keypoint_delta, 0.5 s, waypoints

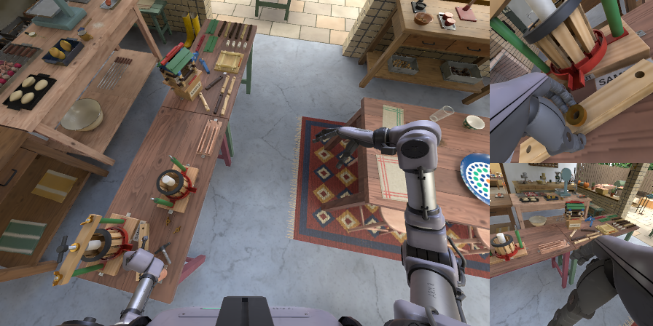R 292 523 245, -42 87 -25, -51 0 86, 96, tips 15 -12 123, 26 105 124, 5 106 125, -16 106 122, -40 102 103. L -533 955 -128, -1 100 0, 99 1 15, 42, tips 15 -18 124, 23 -77 125, 5 -74 125, -11 -40 66, -27 -38 59. Base. Head 0 69. Camera 981, 0 93 36, 100 0 0

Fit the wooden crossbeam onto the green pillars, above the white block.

R500500500t500500500 L500506500490499499509499502t500499500i500509500m500504499r500500500l500500500
